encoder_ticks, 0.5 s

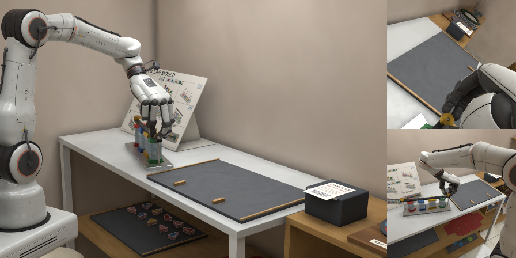R joints 4 5 103 -67 100 81, 511 -165 926, 0 0 -100, -29 -96 0, 17, tips 17 49 175, 34 87 177, 9 86 177, -14 61 79, -31 60 72. Torso joints 339. Base. Camera -880 -1125 1350, 84 49 -24, 51 -86 0
2092,2103,3224,1287,3187,2964,17,17,49,175,34,87,177,9,86,177,-14,61,79,-31,60,72,339,0,0,2048

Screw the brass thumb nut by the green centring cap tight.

2099,2153,3163,1269,3295,3011,2,31,75,166,31,74,173,8,74,172,-14,61,79,-31,60,72,340,0,0,2048
